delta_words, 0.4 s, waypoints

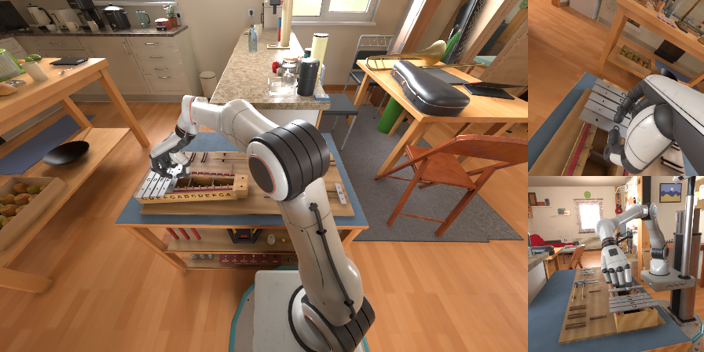R -348 522 459, -1 99 -17, -100 0 5, 6, tips 24 47 154, 26 84 157, 9 64 89, -14 61 79, -31 59 72. Base. Head 0 48. Camera 1348, 0 74 67, 100 0 0

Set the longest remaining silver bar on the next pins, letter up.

R left 8 down 4 tipright 1 close 6t501512495i502489495m500500500r500500500l501500501 B500499500 E501500
